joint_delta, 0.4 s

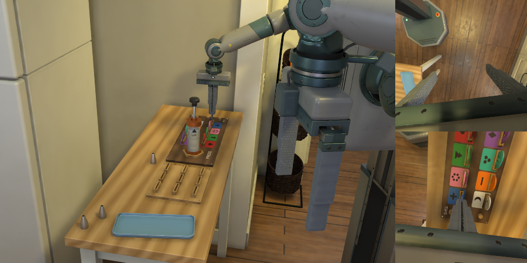R joints 95 105 -120 103 -97 66 -73, 296 -694 873, -1 0 -100, 95 -30 -1, 2. L joints 5 108 16 131 -63 94 -136, 352 433 1215, 0 0 -100, 0 100 0, 128. Torso joints 781. Base. Camera 564 932 1548, -12 -90 -42, -99 11 3

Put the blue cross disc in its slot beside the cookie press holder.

R498498495499499493502498 B500500500
